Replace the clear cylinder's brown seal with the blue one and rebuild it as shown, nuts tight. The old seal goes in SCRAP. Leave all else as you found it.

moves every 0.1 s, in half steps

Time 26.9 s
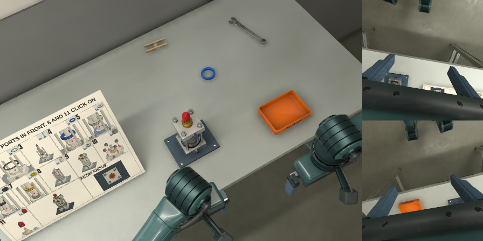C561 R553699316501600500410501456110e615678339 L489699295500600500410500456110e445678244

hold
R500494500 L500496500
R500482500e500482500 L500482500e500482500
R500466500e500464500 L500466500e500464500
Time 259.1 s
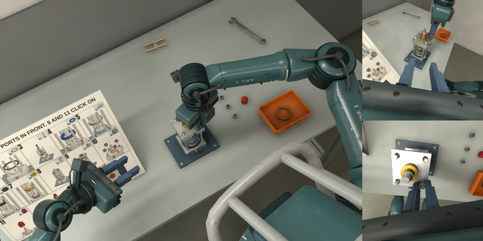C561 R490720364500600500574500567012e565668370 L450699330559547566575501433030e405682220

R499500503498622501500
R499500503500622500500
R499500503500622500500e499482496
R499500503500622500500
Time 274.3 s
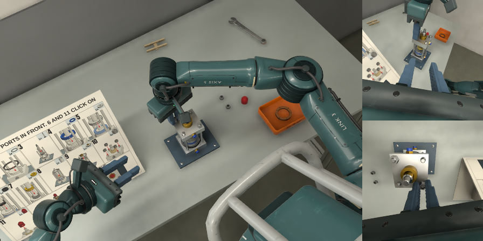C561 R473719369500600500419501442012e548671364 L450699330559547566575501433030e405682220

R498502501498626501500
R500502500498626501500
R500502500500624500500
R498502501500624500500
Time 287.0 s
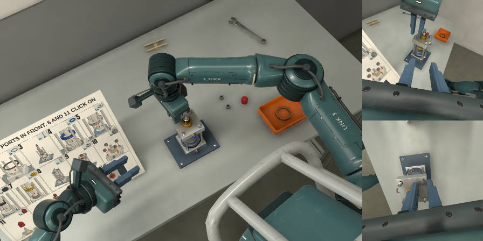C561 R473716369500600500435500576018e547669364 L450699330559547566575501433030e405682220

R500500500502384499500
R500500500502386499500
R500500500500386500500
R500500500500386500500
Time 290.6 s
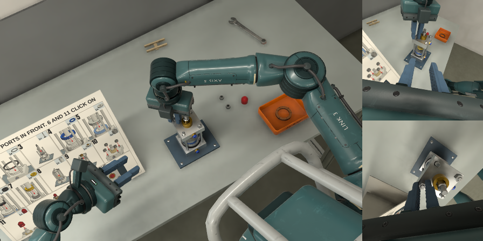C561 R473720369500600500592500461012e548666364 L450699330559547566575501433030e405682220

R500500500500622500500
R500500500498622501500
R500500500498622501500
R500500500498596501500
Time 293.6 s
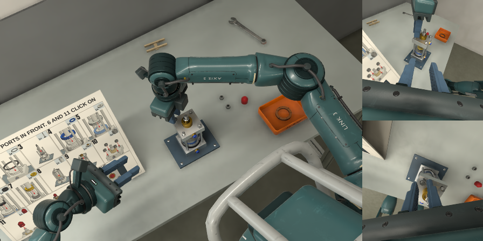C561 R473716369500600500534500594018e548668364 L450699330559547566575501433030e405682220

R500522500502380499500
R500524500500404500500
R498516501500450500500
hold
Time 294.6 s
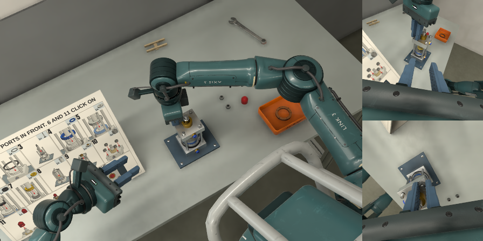C561 R473720369500600500481500598014e548671364 L450699330559547566575501433030e405682220

hold
R500500500500508500500
R500500500500548500500
R500500500500590500500
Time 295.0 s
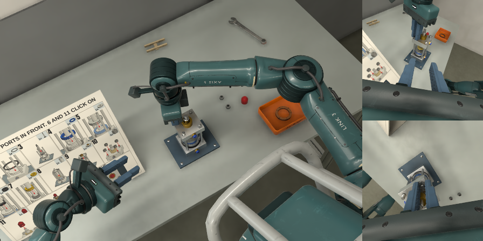C561 R473720369500600500487500599012e548670364 L450699330559547566575501433030e405682220

R500500500498612501500
R500500500498618501500
R500500500498620501500e499486498
R500500500500618500500
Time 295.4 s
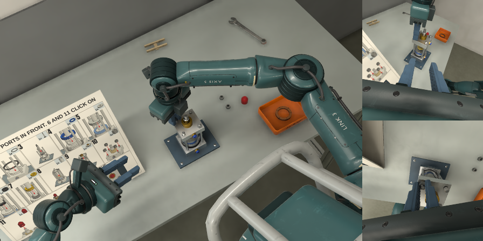C561 R473720369500600500569500572012e548669364 L450699330559547566575501433030e405682220

R500500500500620500500
R500500500498620501500
R500500500498620501500
R500500500498618501500
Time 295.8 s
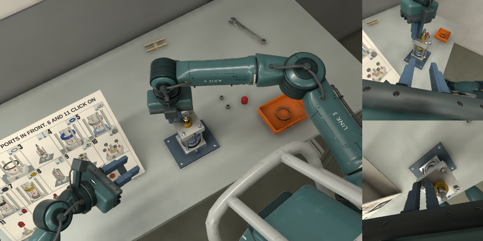C561 R473720369500600500600500495012e548667364 L450699330559547566575501433030e405682220

R500500500500618500500
R500500500498616501500
R500500500498594501500
R500500500500570500500
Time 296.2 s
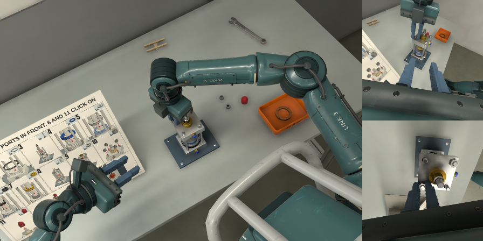C561 R473720369500600500568500426012e548665363 L450699330559547566575501433030e405682220

R500500500500548500500
R498500501500536500500
R498500501500526500500
R500500500500520500500
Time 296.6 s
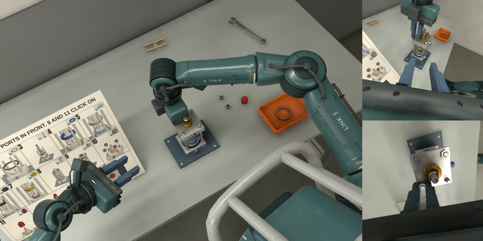C561 R473720369500600500545500411012e548665363 L450699330559547566575501433030e405682220

R500500500500514500500
R500498500500510500500
R500498500500506500500
hold
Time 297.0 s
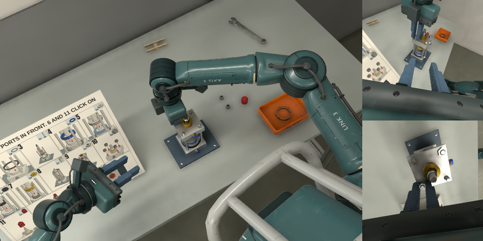C561 R473720369500600500539500408013e548664363 L450699330559547566575500433030e405682220

hold
R500500500500502500514
R500500500500502500505
hold
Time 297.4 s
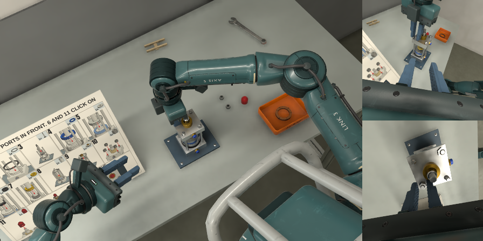C561 R473720369500600500538500408018e548664363 L450699330559547566575501433030e405682220

R500500500
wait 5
R500502500
hold
hold
hold
R500472500
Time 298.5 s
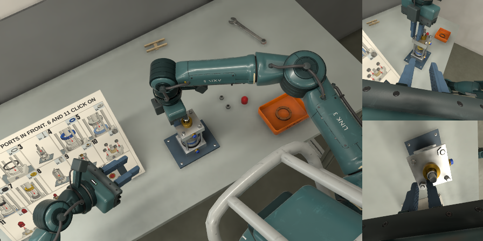C561 R473720369500600500538500408018e548665363 L450699330559547566575501433030e405682220

R503448503500492500500
R519448515500458500500
R540472527500420500500
R555506541500398500500
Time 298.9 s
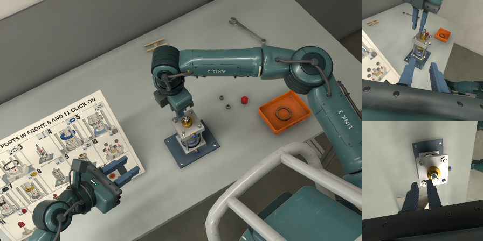C561 R476712371500600500556500417018e552661364 L450699330559547566575501433030e405682220

R563536545500388500500
R563556547502384499500
R561562546502386499500
R560564544502384499500
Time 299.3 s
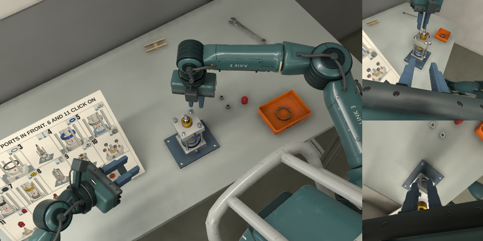C561 R490721382500600500600500492018e564668370 L450699330559547566575501433030e405682220

R557564541500384500500
R557566541502384499500
R555568541502384499500
R555568541502384499500
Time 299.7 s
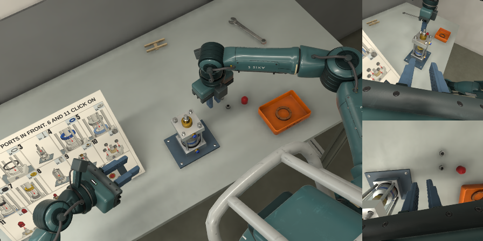C561 R502735390500600500573500568018e575677372 L450699330559547566575501433030e405682220

R555568539502388499500e543530503
R546556532502406499500e534522502
R533542525500428500500e521516502
R517522514500458500500
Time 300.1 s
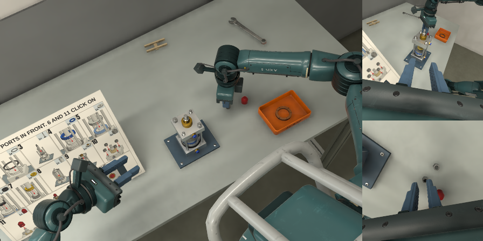C561 R511746397500600500514500599018e582682373 L450699330559547566575501433030e405682220

R508510504
R500500500
hold
hold
hold
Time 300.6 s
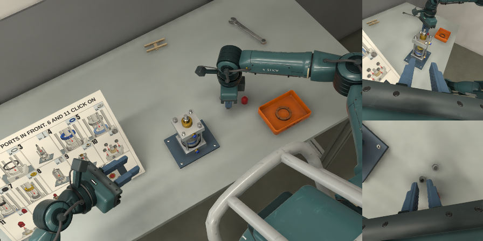C561 R512748397500600500507500600018e582682373 L450699330559547566575501433030e405682220

R497514499
R497530499500502500500
R500536500
R501528502
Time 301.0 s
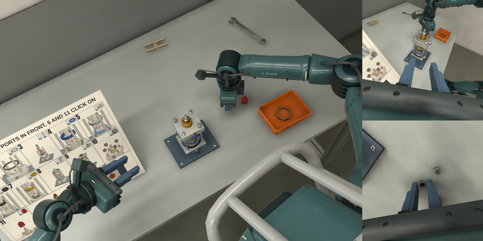C561 R512752397500600500508500600018e582685373 L450699330559547566575501433030e405682220

R500516500
hold
hold
R500500500
R500500500500500500482
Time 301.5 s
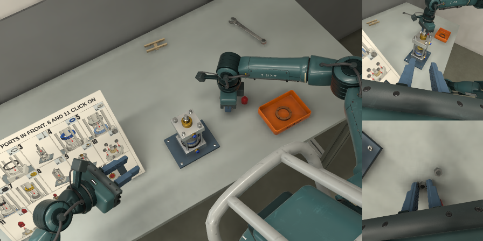C561 R512754397500600500508500600018e582686373 L450699330559547566575501433030e405682220

hold
hold
hold
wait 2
R500486500
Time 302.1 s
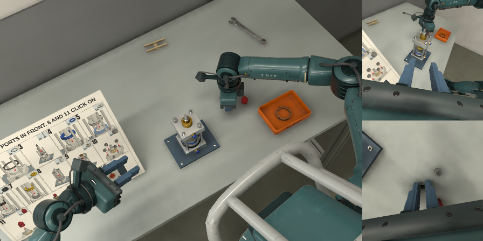C561 R512754397500600500508500600012e582686373 L450699330559547566575501433030e405682220

R497470499500494500500
R492454494500460500500
R483448486500424500500
R475444481502402499500
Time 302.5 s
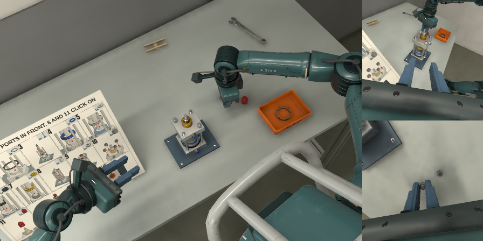C561 R510745396500600500473500596012e581682373 L450699330559547566575501433030e405682220

R469444476501394497500
R466444473499390498500
R466446471500390500500
R466446471500390500500
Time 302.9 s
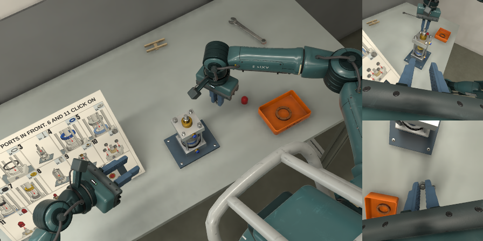C561 R503733390500600500413500549012e576678372 L450699330559547566575501433030e405682220

R466448471500390500500
R464448472500390500500
R463450470502390499500e464472493
R461452468502392499500
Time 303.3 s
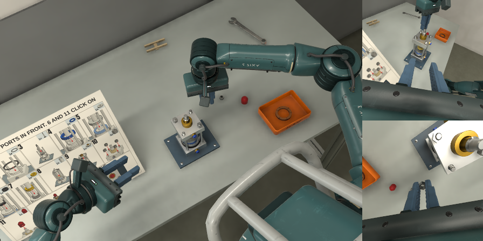C561 R496724385500600500402500482012e570673371 L450699330559547566575500433030e405682220

R461452468500390500500
R458456467500390500500
R458464467500394500500
R466484471502412499500
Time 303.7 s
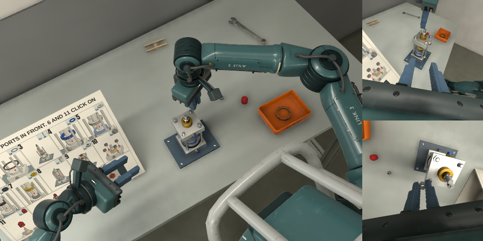C561 R488715378500600500443500418012e561669369 L450699330559547566575501433030e405682220

R477504480502434499500
R488510489500462500500
hold
hold
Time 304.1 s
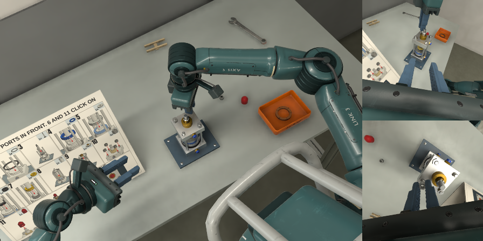C561 R484715375500600500471500404012e558670368 L450699330559547566575501433030e405682220

R500500500500500500500
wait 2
R500504500
R500506500
R500510500
R500510500
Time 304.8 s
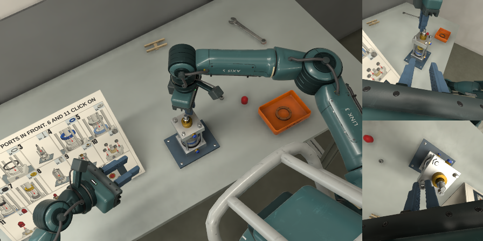C561 R484717375500600500471500404012e558670368 L450699330559547566575501433030e405682220

R500512500
R500512500
R500512500
R501508502
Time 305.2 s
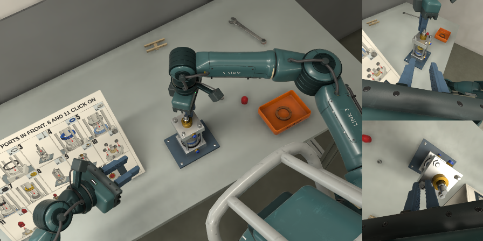C561 R484719375500600500471500404012e558672368 L450699330559547566575501433030e405682220

R501504502
R500504500
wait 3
R500504500500506500500
R500504500500548500500
